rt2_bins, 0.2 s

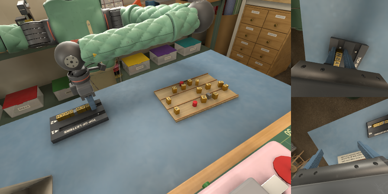R 632 -409 274, 0 0 -100, 0 100 0, 110. L 624 -37 35, -1 1 -100, 99 11 -1, 26. Camera 1120 37 442, -72 22 -66, 36 93 -8

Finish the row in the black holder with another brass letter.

0 128 128 128 128 128 128 0 128 128 130 128 128 128 180
